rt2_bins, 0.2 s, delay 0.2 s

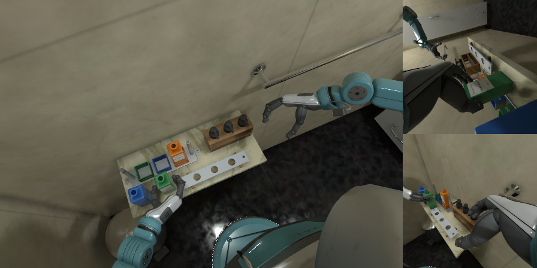R 391 -189 185, -25 59 -77, 92 38 0, 67, tips 15 6 124, 21 88 125, 4 88 125. L 409 198 96, 87 -9 -49, 8 100 -3, 55, tips 15 -12 124, 21 -81 125, 4 -82 125. Base. Camera 192 111 859, 39 -11 -92, -44 -90 -7

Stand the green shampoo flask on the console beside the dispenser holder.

0 128 128 128 128 128 128 77 128 128 128 128 128 128 128 128 128 128 128 128 131 151 128 93 128 128 128 128 128 128 128 128 128 128 128 128
